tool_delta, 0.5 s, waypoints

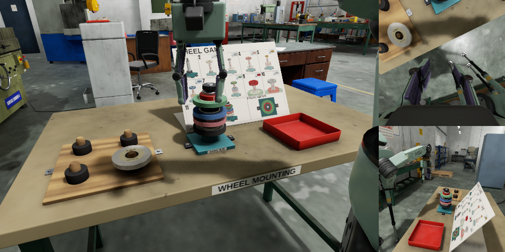R 17 130 425, 1 100 0, 99 -1 -14, 54. Base. Camera 359, -1 42 91, 100 3 0

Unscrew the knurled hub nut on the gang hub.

R577496486500500566500
